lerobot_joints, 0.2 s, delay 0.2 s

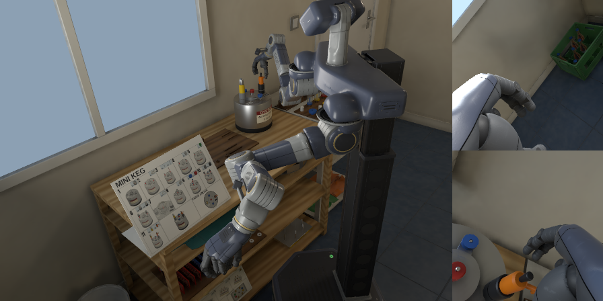R joints 88 61 -3 68 19 -92 -20, 191 -782 281, 1 -5 -100, 52 -85 5, 70, tips 14 5 124, 24 89 125, 6 89 125, -10 40 66, -22 39 59. L joints 3 73 69 97 -39 -99 -64, 445 501 258, 0 0 -100, -95 -33 0, 45, tips 15 -17 124, 24 -76 126, 7 -77 125, -10 -40 66, -21 -40 60. Torso joints 601. Base. Camera 406 1125 979, 1 -85 -52, -100 4 -8
{"right_j1.pos": 87.7, "right_j2.pos": 61.2, "right_j3.pos": -3.2, "right_j4.pos": 67.9, "right_j5.pos": 19.2, "right_j6.pos": -91.9, "right_j7.pos": -20.0, "right_grip.pos": 72, "right_thumb_x.pos": 14.4, "right_thumb_y.pos": 4.6, "right_thumb_z.pos": 123.8, "right_index_x.pos": 23.8, "right_index_y.pos": 88.8, "right_index_z.pos": 125.2, "right_middle_x.pos": 5.8, "right_middle_y.pos": 89.5, "right_middle_z.pos": 125.3, "right_ring_x.pos": -10.0, "right_ring_y.pos": 40.2, "right_ring_z.pos": 65.7, "right_little_x.pos": -21.6, "right_little_y.pos": 39.0, "right_little_z.pos": 59.1, "left_j1.pos": 2.8, "left_j2.pos": 73.1, "left_j3.pos": 68.9, "left_j4.pos": 96.7, "left_j5.pos": -38.6, "left_j6.pos": -98.7, "left_j7.pos": -64.4, "left_grip.pos": 46, "left_thumb_x.pos": 15.0, "left_thumb_y.pos": -16.8, "left_thumb_z.pos": 124.1, "left_index_x.pos": 23.8, "left_index_y.pos": -76.2, "left_index_z.pos": 125.5, "left_middle_x.pos": 6.6, "left_middle_y.pos": -76.6, "left_middle_z.pos": 125.4, "left_ring_x.pos": -9.9, "left_ring_y.pos": -40.4, "left_ring_z.pos": 66.1, "left_little_x.pos": -21.0, "left_little_y.pos": -39.5, "left_little_z.pos": 59.6, "t1.pos": 600.9, "forward.pos": 0.0, "left.pos": 0.0, "turn_left.pos": 0.0}

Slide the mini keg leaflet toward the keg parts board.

{"right_j1.pos": 88.1, "right_j2.pos": 62.6, "right_j3.pos": -2.4, "right_j4.pos": 78.6, "right_j5.pos": 19.4, "right_j6.pos": -104.7, "right_j7.pos": -17.0, "right_grip.pos": 73, "right_thumb_x.pos": 14.5, "right_thumb_y.pos": 4.7, "right_thumb_z.pos": 123.8, "right_index_x.pos": 23.9, "right_index_y.pos": 89.0, "right_index_z.pos": 125.2, "right_middle_x.pos": 5.8, "right_middle_y.pos": 89.7, "right_middle_z.pos": 125.3, "right_ring_x.pos": -10.0, "right_ring_y.pos": 40.2, "right_ring_z.pos": 65.8, "right_little_x.pos": -21.2, "right_little_y.pos": 38.9, "right_little_z.pos": 58.8, "left_j1.pos": 2.8, "left_j2.pos": 73.1, "left_j3.pos": 68.9, "left_j4.pos": 96.7, "left_j5.pos": -38.6, "left_j6.pos": -98.7, "left_j7.pos": -64.4, "left_grip.pos": 46, "left_thumb_x.pos": 15.1, "left_thumb_y.pos": -16.8, "left_thumb_z.pos": 124.1, "left_index_x.pos": 23.8, "left_index_y.pos": -75.9, "left_index_z.pos": 125.5, "left_middle_x.pos": 6.5, "left_middle_y.pos": -76.6, "left_middle_z.pos": 125.4, "left_ring_x.pos": -10.0, "left_ring_y.pos": -40.5, "left_ring_z.pos": 65.3, "left_little_x.pos": -20.7, "left_little_y.pos": -39.5, "left_little_z.pos": 59.7, "t1.pos": 600.9, "forward.pos": 0.0, "left.pos": 0.1, "turn_left.pos": 0.0}
